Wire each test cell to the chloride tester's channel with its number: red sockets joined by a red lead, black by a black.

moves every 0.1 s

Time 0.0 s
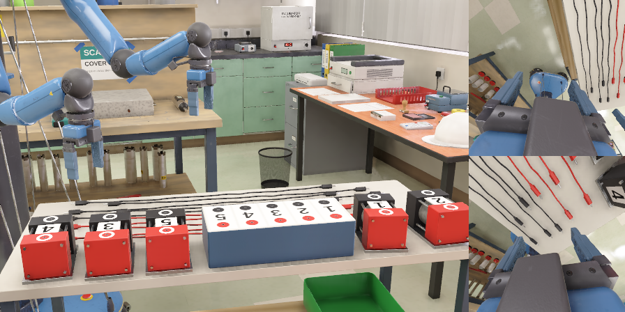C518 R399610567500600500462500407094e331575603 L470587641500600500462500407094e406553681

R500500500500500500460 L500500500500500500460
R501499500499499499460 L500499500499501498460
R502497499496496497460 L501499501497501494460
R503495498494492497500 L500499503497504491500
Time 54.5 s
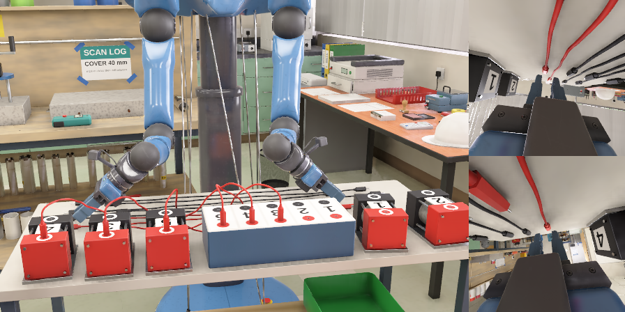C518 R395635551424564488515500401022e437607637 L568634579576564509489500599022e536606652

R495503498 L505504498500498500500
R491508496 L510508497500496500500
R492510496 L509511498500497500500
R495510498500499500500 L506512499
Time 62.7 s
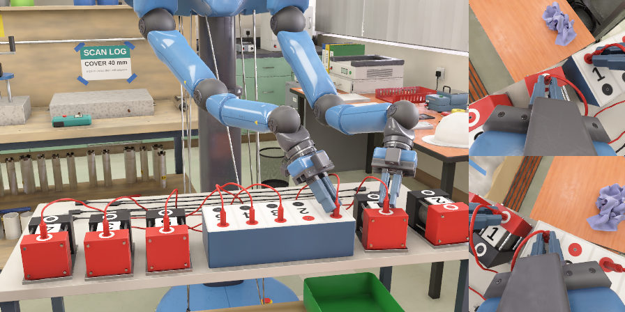C518 R552616516545576452427500431013e480568608 L582617521472576441410502545013e568584627

R500518500 L500519499
R500512500503499502500 L500513500504500500500
R499506501502499502500 L500507500503500500500
R499503501501500501500 L500504500
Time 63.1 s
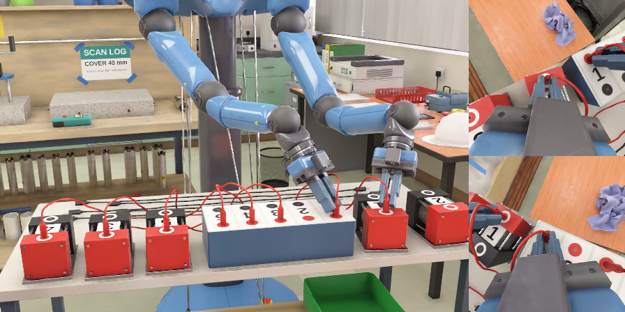C518 R552617516545576453428500431013e480570609 L582617521472576442411501545013e568585627

R499500501 L500501501502500500500
hold
hold
R500500501500500500510 L500501500500500500510
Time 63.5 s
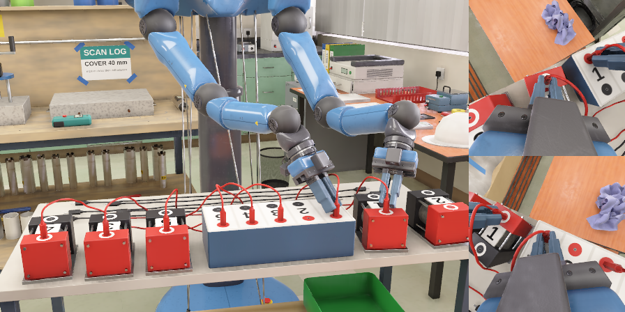C518 R552617516545576453427500431013e480571609 L582617521471577443411500545013e568585627

R499500501500500500509 L500501500500500500509
hold
hold
R499497501 L500498501
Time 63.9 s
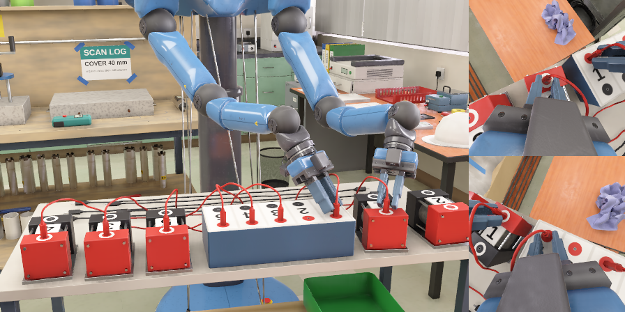C518 R551617516545576453427500431023e479571609 L582617521471577443411500545022e568585627

R494490506501500501500 L502490508
R487483511501499502500 L504483514501501499500
R478480516502496507500 L505481519505503494500
R471481519504493513500 L505482522508505490500
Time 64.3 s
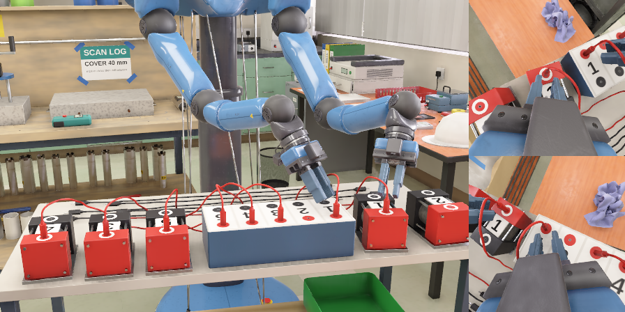C518 R546611520542579456429498429022e477577612 L584611526473580446412502547022e568586629

R465484519505493516500 L505484523509507489500
R460486519506493516500 L505487524509508488500
R455489520505492516500 L505488525508507487500
R452490521503492515500 L505489527507507487500
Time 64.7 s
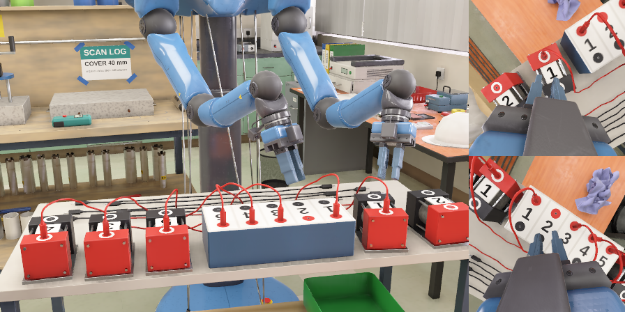C518 R529604529527590466440488421022e473580613 L587605537484589458418512556022e568586628

R449491520500493514500 L505491527505506486500
R449493519497493512500 L505492527503506485500
R449496517494493510500 L505494526501506484500
R449498516492493510500 L504496524500505484500
